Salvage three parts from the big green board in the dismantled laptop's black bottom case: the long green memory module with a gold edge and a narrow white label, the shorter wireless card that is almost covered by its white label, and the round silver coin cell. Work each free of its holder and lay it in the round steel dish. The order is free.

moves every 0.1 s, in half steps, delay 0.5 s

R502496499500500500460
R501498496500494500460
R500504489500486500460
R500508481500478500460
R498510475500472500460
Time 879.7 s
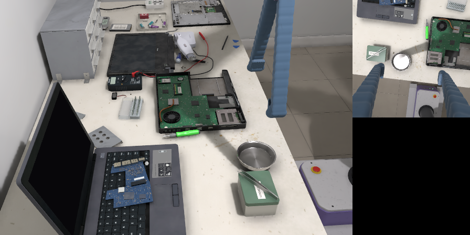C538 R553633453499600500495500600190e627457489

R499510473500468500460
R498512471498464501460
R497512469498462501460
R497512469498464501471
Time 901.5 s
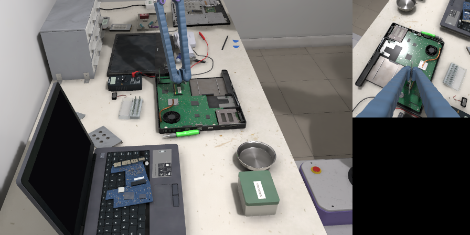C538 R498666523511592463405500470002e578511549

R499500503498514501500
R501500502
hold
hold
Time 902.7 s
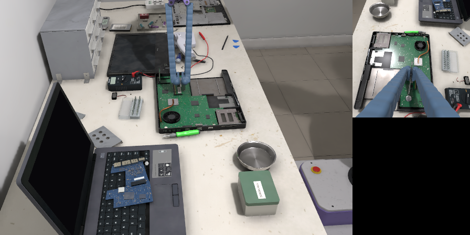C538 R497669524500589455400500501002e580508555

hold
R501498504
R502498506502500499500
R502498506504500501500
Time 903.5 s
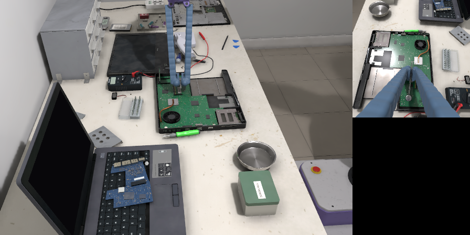C538 R497670525500590455400500501002e580508555

R501502496513500502500
R503500497513500500500
R503500497513500500500
R501502497513500500500
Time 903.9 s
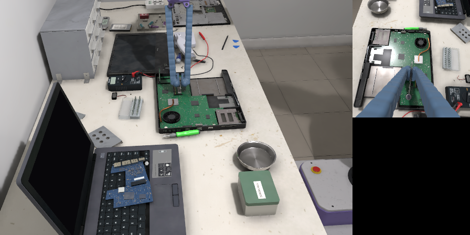C538 R497672525500592462400500501002e580506551

R501502497513500500500
R501500497
R501496497
R504492499492500501500
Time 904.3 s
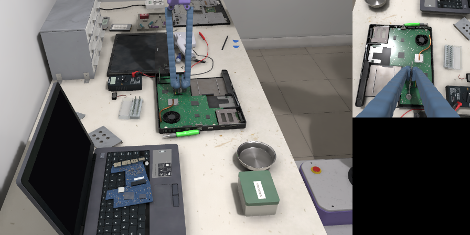C538 R497673524500596471400500501002e581504545

R504486499483500500500
R503480501473500501500
R501476502466500501500
R499482503475500501500
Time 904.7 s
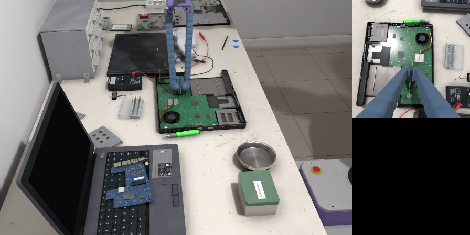C538 R497673524500597476400500501002e581503541

hold
hold
hold
hold
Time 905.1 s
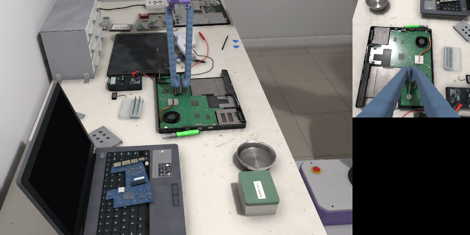C538 R498670524500592461400500501002e581505551

R502500499
hold
R500500500
R500500500
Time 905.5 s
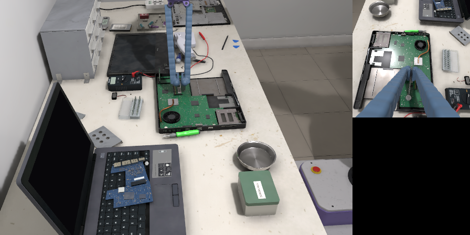C538 R497670524500590456400500501002e580507554

hold
hold
hold
hold
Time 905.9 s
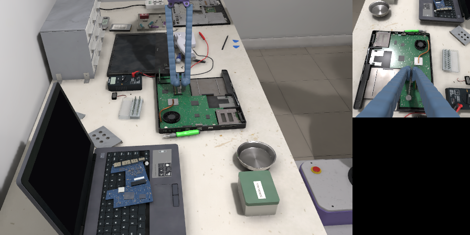C538 R497670524500590456400500501002e580508554

R503494503498502501500
R503494508496502501500
R503496508498500501500
R501500504502500499500
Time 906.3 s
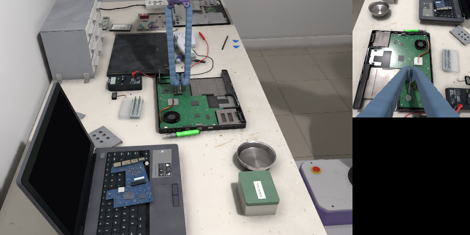C538 R497671524500590456400500501002e580508554

R501500502
hold
hold
hold
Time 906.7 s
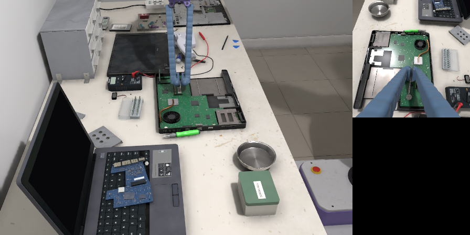C538 R497670525499589455400500502002e580508555

R501500497508500499500
R503502497515498499500
R503502497515498501500
R503498501509500501500
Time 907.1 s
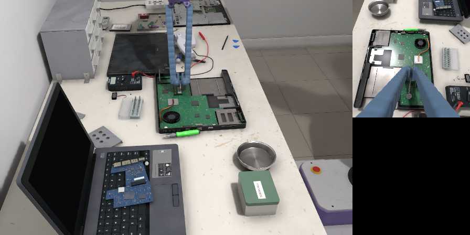C538 R497671525499590456400500502002e580508555

R503492503
R503490503498500501500
R505488507496500499500
R506488506496500499500
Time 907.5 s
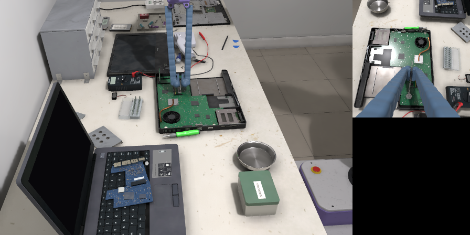C538 R497672525500593463400500501002e580506550

R504490505496500499500
R503492503
R501494504502500499500
R501496502504500501500
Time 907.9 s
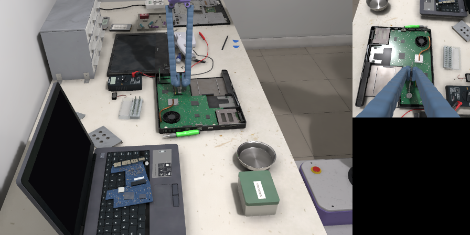C538 R498671526499593463400500501002e581505551

R499498498509500501500
R499500498513500500500
R499500498516500498500
R497500499515500501500
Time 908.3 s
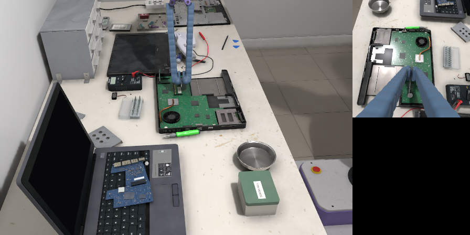C538 R498670527500592461400500501002e581505552

R499498498509500501500
R502496499
hold
hold
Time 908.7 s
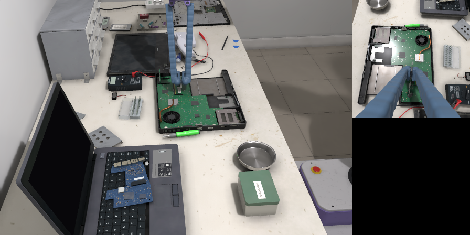C538 R498670526500595469400501501002e581503547

hold
R501496502
hold
hold
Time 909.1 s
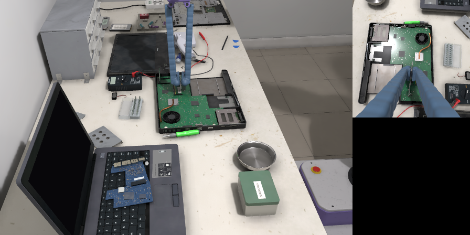C538 R497671526500596473400500501002e582502544

R500496500
R498496501
hold
R499496503
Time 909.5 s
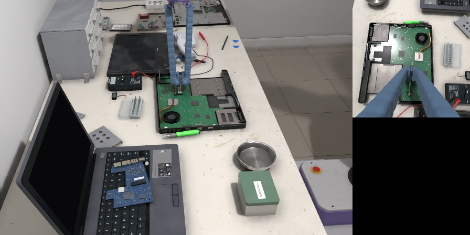C538 R497671526500596473400500501002e582502545

R499496503
hold
R500498500
hold
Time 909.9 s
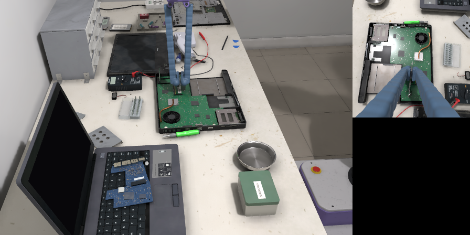C538 R497671526500596473400500501002e581502545

hold
hold
R504496499
R506496498
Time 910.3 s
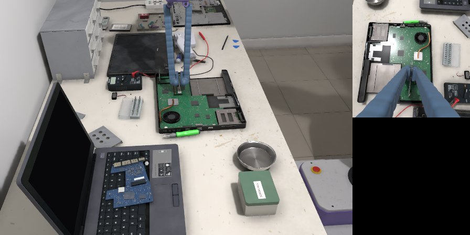C538 R496671527500596473400500502002e581503545

R508496497
hold
hold
hold
R509492488498492501500
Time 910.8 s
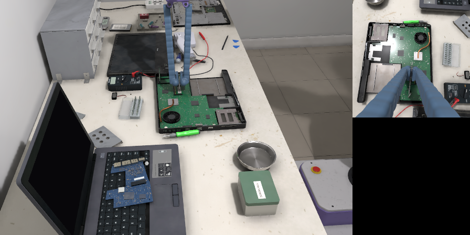C538 R497671526500596473400500502002e581502545

R517486477494486500500
R527482467489480500500
R534482465484474497500
R531486474486470496500
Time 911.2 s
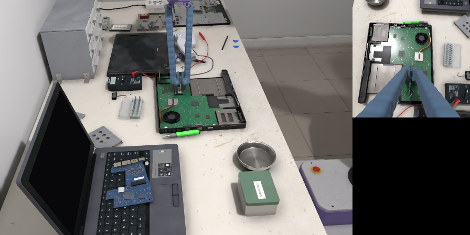C538 R497671526500596473400500501002e582502545

R521492486490466495500
R516494492492464494500
R516496492492466494500
R519494493492466496500
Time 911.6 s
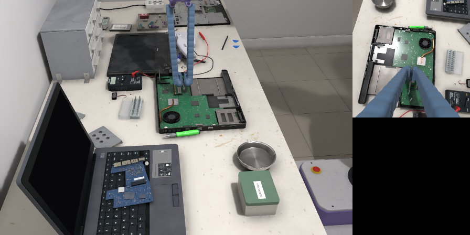C538 R501668521503595468401500489002e582502544

R521494493495464498500
R519494493494464496500
R519494493494464496500
R517494494494466496500
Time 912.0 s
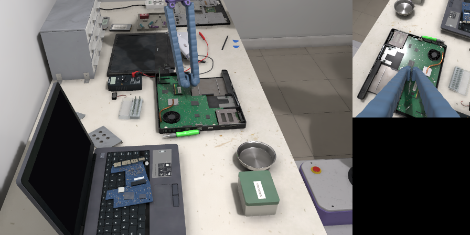C538 R506667517515592464407501464002e578510545

R518494496494466496500
R516496497492464496500
R514498497492464496500
R518498496493470492500
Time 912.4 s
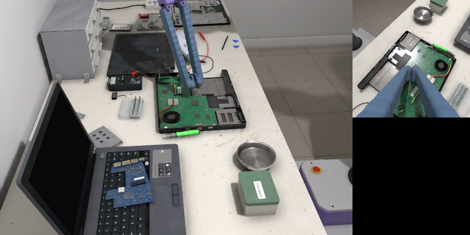C538 R510666516527590466420502441002e574519542

R518500498494474489500
R513502500495480491500
R507502502495486493500
hold
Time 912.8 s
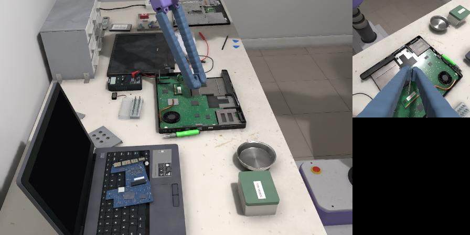C538 R513666515538588470438500421002e570529539

hold
R502496499499500498500
hold
R502498499
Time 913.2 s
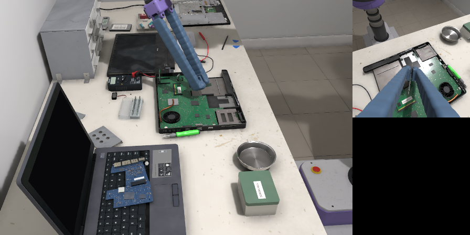C538 R515667515548584475454500411002e567543536

hold
R502498499
R502500499
R503502497
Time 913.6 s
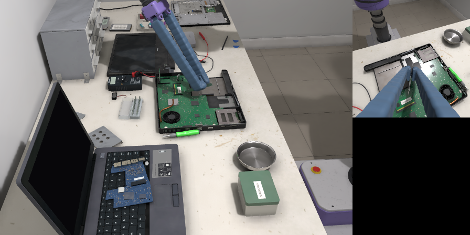C538 R515667515550583475455500411002e566546536

R503502497
R504502499501500502500
hold
R502498499
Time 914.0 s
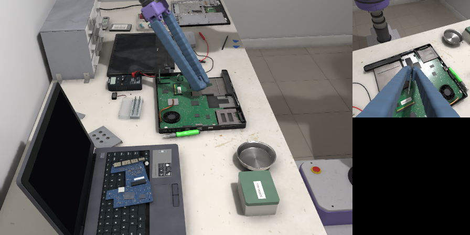C538 R516667515550583475455500411002e566547536

R500498500
hold
hold
R501500497501500504500
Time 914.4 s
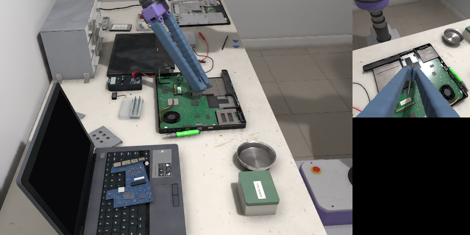C538 R516668514550583475455500411002e566545536

R501502497505500509500
R501500497505500509500
R499498498503500508500
R498498501
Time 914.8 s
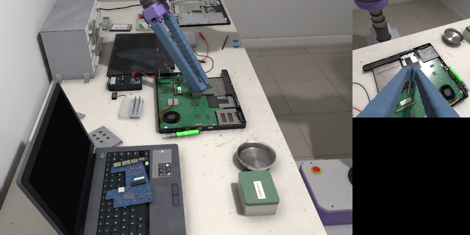C538 R516669514549583475455500411002e566545536

R499496503501500502500
hold
hold
R498498501501500504500
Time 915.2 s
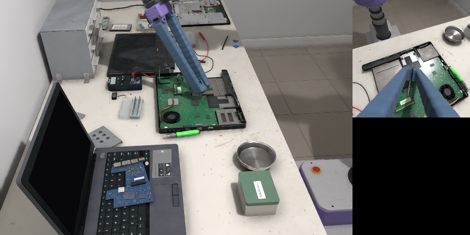C538 R516670514546586477455500411002e568537534

R499500498502500506500
R499500498503500508500
R500502500505498507500
R501500502505498507500
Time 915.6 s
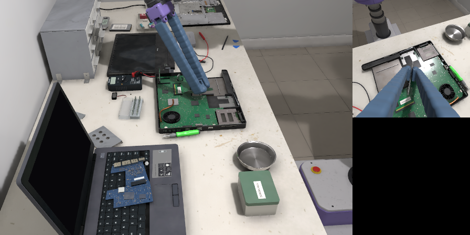C538 R516670514545587477455500411002e568536534

R502502499503498508500
R502502499503500508500
R502502499503500508500
R502500499503498508500
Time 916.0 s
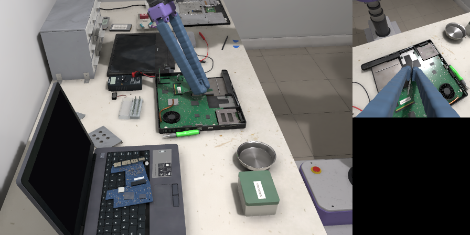C538 R516670513541589479454500411002e570529533

R502502499502498506500
R502500499501500504500
R500498500500500500500
R501492502497498492500
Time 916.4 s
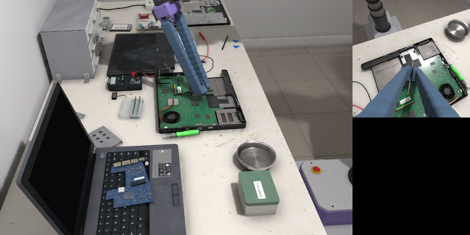C538 R516671513536592482454500411002e573520531

R501488502493498486500
R501486502490500482500
R499484504489500481500
R499484504488500479500
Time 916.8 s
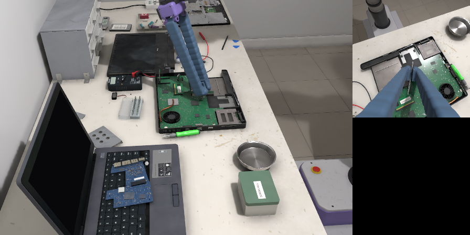C538 R517671513532593483454500411002e574516530

R501490504492500484500
R504494501
hold
hold
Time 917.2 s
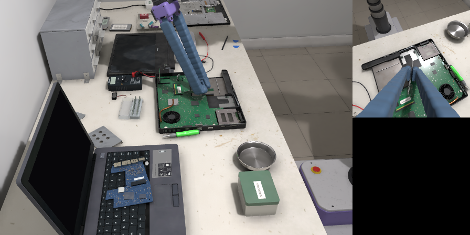C538 R516669514542589479455500411002e569532533

hold
hold
R501500497502508506500
R502504493505518509500
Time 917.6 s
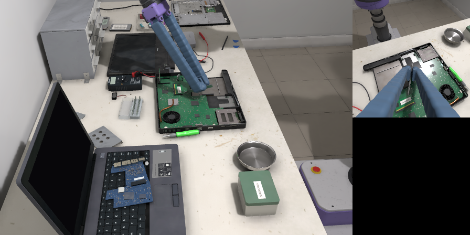C538 R516668514549583476455500410002e566545535

R497500492506526511500
R491496493506534511500
R488496496505536509500
R489498500505536507500
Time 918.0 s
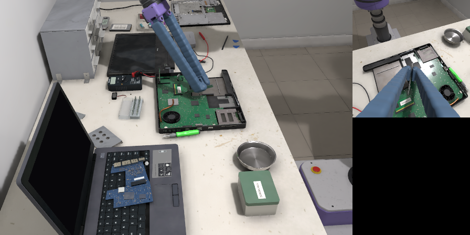C538 R516668514549584475455500411002e567542536

R487500500506536506500
R485502501506534506500
R492500501504522505500
R498496501
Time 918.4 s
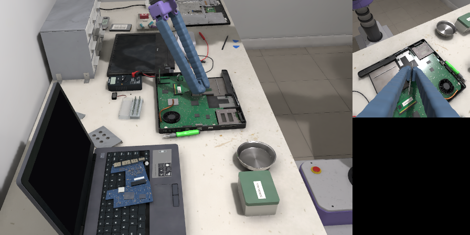C538 R515669512538587470437500423002e571525539

hold
hold
R500500500
R500502500
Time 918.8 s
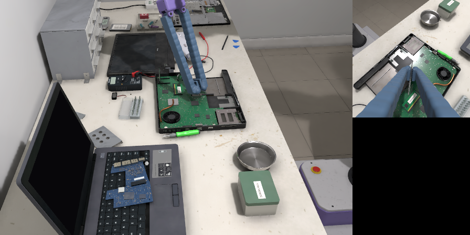C538 R512670512526590465419500441002e575516541

R503502501
R503500501
hold
R502500499
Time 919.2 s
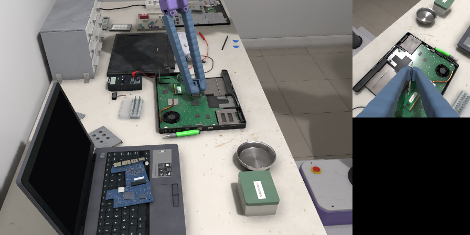C538 R511670512525590464418500442002e575516541

hold
hold
hold
R498496501
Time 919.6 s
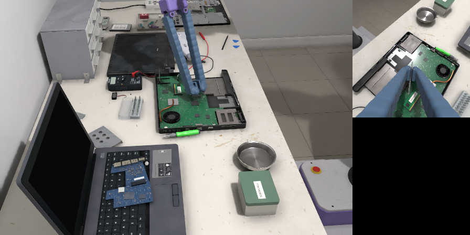C538 R511671512525590464418500442002e575516542

R496496499
R496498499
R496498499
R496496499
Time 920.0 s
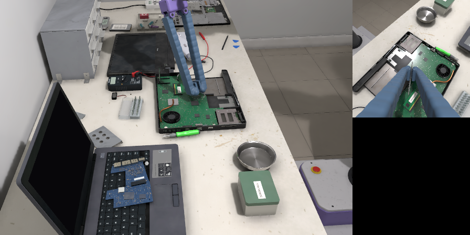C538 R511671512525590464418500442002e575516541

hold
R498496501
hold
hold
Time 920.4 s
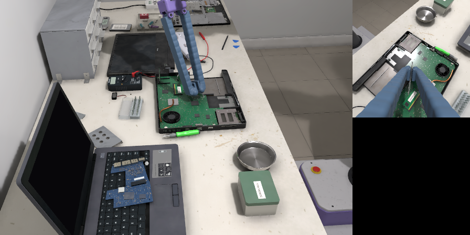C538 R510672512525590465419500442002e574518541

R502496499
hold
hold
R500492500
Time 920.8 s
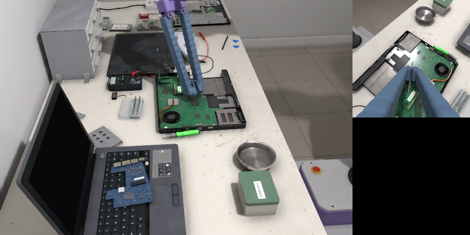C538 R509672512525590464418500442002e574518541

R500490500499500498500
R498488501
R496486499
R496482499
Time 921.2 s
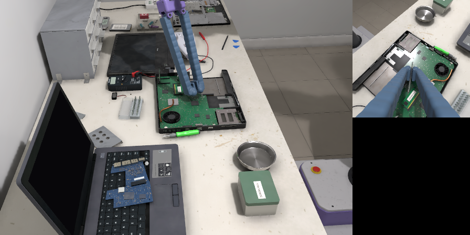C538 R509672512525590464418500442002e574518541

R494480500
R491482499
R489484500
R491488499
